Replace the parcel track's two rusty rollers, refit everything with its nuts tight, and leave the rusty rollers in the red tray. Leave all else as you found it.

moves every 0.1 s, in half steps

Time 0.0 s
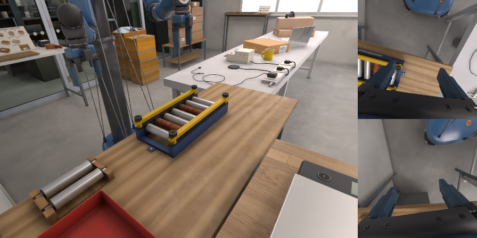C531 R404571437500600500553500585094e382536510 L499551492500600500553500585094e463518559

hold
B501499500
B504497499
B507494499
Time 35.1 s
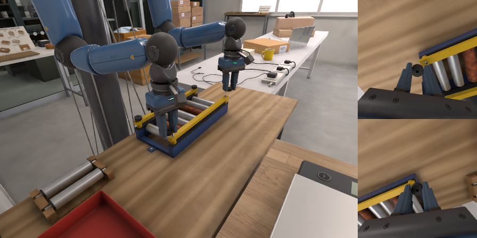C531 R485587366500600501417500444025e415535403 L547587444500600500402500478025e480535488

R464500448498566499500 L540500545501588498500
R465504451498566499500 L538502544501588498500
R468510457499568502500 L535506541500588500500
R476528468499570502500 L528520532500590500500
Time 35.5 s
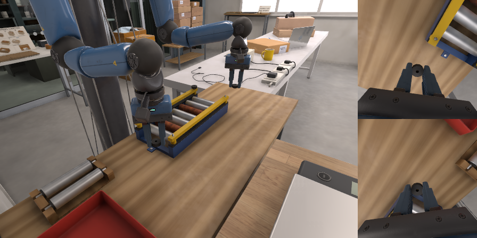C531 R478588356500600500400500493025e413535402 L555588454500600499410500544025e483534488

R488550480500572500500 L517542520501594498500
R493564492500572500500 L507558508501596498500
R497570496500572500500 L501566503500596500500
R500564500498562499500 L500564500500588500500
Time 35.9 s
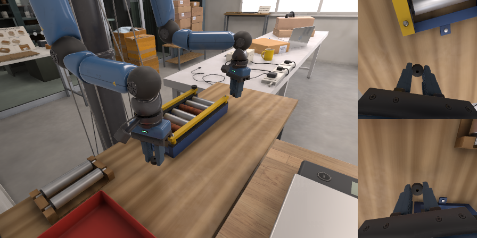C531 R477603354500600501411500546025e413535402 L556601456500600500462500592025e484534488

R502552501498548499500 L500558500500576500500
R499536502500530500500 L500544500500554500500
R499524502 L498532499500526500500
R500512500500502500510 L498518499499508497510
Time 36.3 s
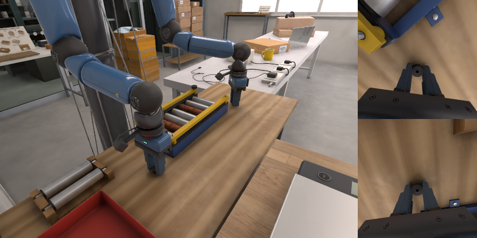C531 R477611354500600500421500561025e414535401 L557611455500600500494500600025e486534487

R500504500500500500509 L500506500499502497509
L499502502500500500500
hold
hold
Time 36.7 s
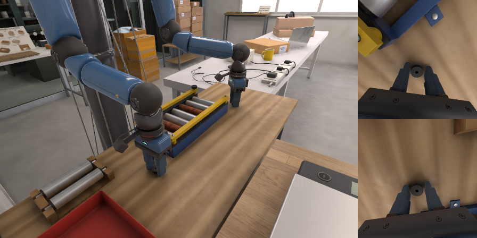C531 R477611354500600500421500562034e414535401 L557611456500600500494500600034e485534488

hold
hold
hold
hold
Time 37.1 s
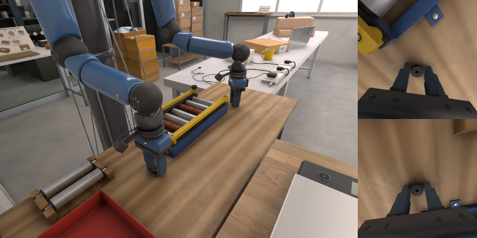C531 R477611354500600500421500561034e415535401 L557611456500600500494500600034e485534488

R500486500 L500478500
R500472500 L500454500500506500500
R500456500 L500438500500536500500
R500442500 L500432500500568500500
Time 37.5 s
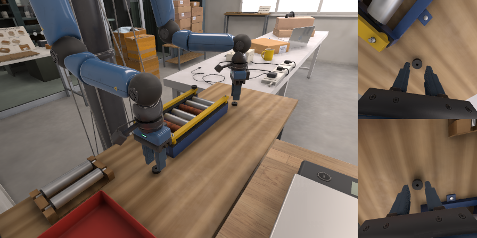C531 R477603354500600500421500561034e414535402 L557600455500600500513500599034e484534488

R500430500 L500432500500584500500
R501428503 L498436499500590500500
R509432513 L494444495502592501500
R518442527 L488458487502594501500
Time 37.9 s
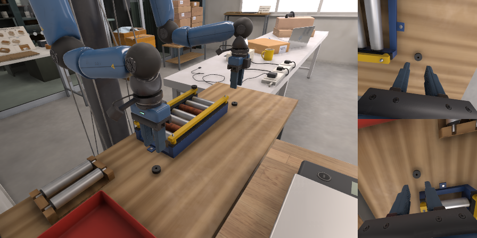C531 R478588356500600500421500561034e413535402 L556587455500600500573500568034e483534488

R529464540 L480476474500600500500
R535488549 L469492464500604500500
R535498549 L464498461500602500500
R531502545 L464500461500598500500
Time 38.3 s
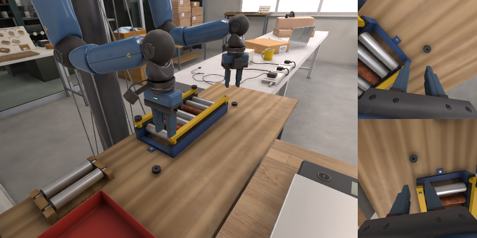C531 R486585366500600500421500561034e415535403 L549585447500600500600500497034e481535488

R526516538 L467500463500594500500
R519532528 L470504467500584500500
R511538514 L477524475499564502500
R503536504 L484546483499544502500
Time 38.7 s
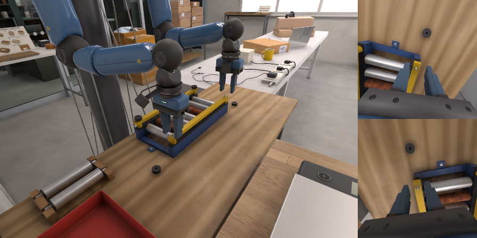C531 R489592371500600500421500561034e416535403 L543589440500600500582500443034e479535488

R500528500 L493548492500522500500
R500518500500500500476 L497538496500506500476
R500508500 L500520500
hold
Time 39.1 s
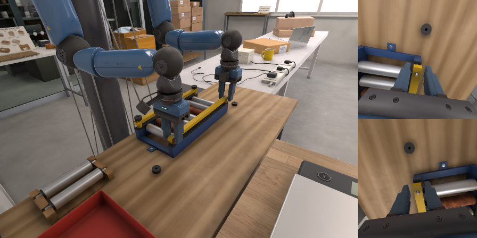C531 R489595371500600500421500561034e416535403 L542596440500600500579500438025e479535488

hold
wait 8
R498502499
hold
hold
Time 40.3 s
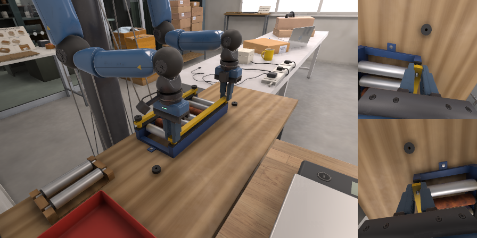C531 R489595371500600500421500561018e416535403 L542595440500600500579500439018e479535488

R499476497 L500474500
R502452496 L501450498
R513442488 L513440491
R528444476498500499500 L529444479
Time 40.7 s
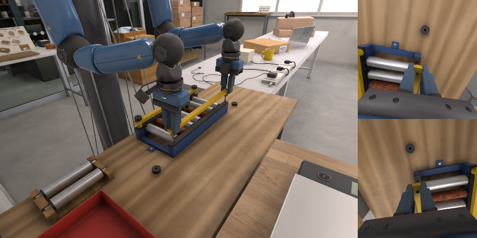C531 R490586371499600501421499562018e417535403 L544585439499600500579501438018e480535487

R556462457 L556464457
R567490447 L567492447
R571500444 L570500446
R564506449 L563506451
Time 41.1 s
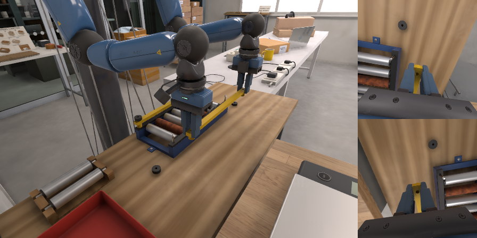C531 R505583359499600501421499561018e431531395 L558583427499600500579501439018e493531477

R549532460 L551532461
R538564470 L540564471
R520590483 L522590484
R507598495 L506598496
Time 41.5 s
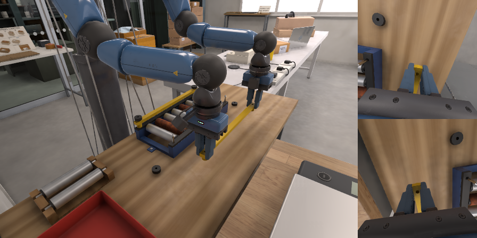C531 R512599354499600501421499562018e442525389 L565599422499600500579501438018e503525469

R500580500 L499580502
R500548500498500499516 L499548502501500498516
R497522501 L497522501
L497506501500500500500
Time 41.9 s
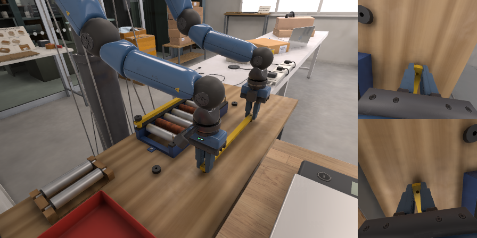C531 R512608353500600500421500561018e445523388 L565608422500600500579500439018e505524468

hold
L499500502
hold
hold
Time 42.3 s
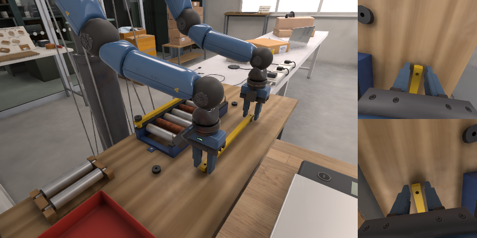C531 R512608353500600500421500561034e445524388 L565608422500600500579500439034e505524468

hold
hold
R500466500 L500466500
R497430501 L497430501
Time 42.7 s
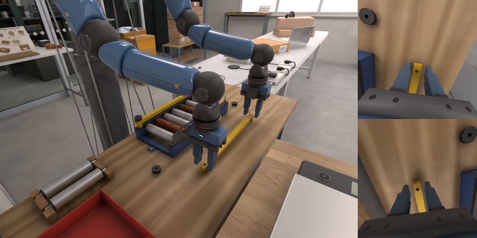C531 R512603353500600500421500561034e444524389 L565603422500600500579500439034e504524468

R489402508 L489400508
R474392520 L474390520
R444424543 L444424543500500500500
R419470562 L419470562
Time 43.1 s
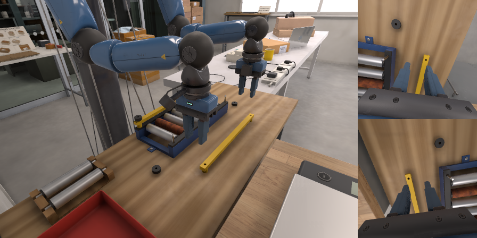C531 R503585360500600500421500561034e434529394 L557585428500600500579500439034e495530475

R425494558 L425494558
R443502545 L443502545
R455518535 L455518535
R462536530 L460536529
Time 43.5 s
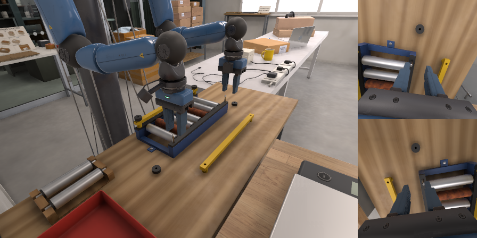C531 R491587370500600500421500561034e420534402 L544587438500600500579500439034e482534485

R478550518 L478550518
R492556507 L493556505
R499548502 L499550502
R500536500501500498476 L500536500500500500476
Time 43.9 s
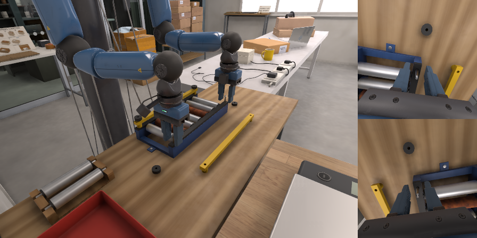C531 R489599371500600500421500561034e416535404 L542598440500600500579500439034e479535488

R501518498 L500520500
hold
R500500500
hold
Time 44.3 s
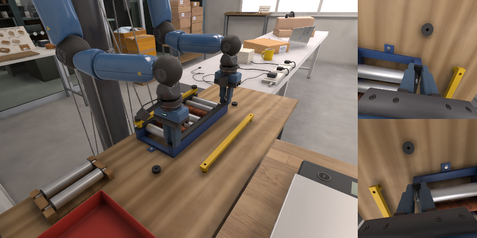C531 R489600371501600500421500561018e416535404 L542600440500600500579500439018e479535487

R500500500
hold
hold
R500480500 L500478500
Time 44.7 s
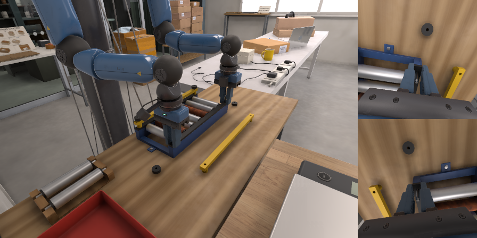C531 R489600371500600501421500561017e416535404 L542600440500600500579500439017e479535488

R500458500 L500456500
R500446500 L498446499
R504444497 L502446496
R522454484 L520456483
